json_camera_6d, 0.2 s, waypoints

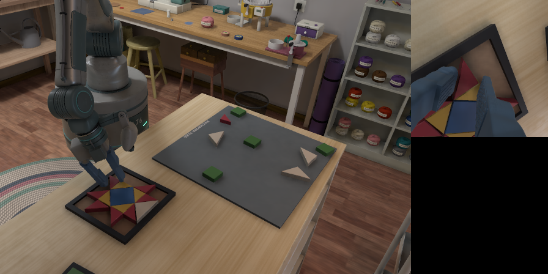R -236 106 946, 28 74 61, 93 -36 1, 30. Base. Camera 676, 6 -82 -57
{"arm": {"position": [-0.236, 0.106, 0.946], "rotation": [-0.229, -0.567, 0.792, 0.933, -0.359, 0.012], "gripper": 0.030}, "base": [0.000, 0.000, 0.000]}

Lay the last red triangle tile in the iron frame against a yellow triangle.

{"arm": {"position": [-0.230, 0.091, 0.942], "rotation": [-0.229, -0.566, 0.792, 0.933, -0.360, 0.013], "gripper": 0.030}, "base": [0.000, 0.000, 0.000]}
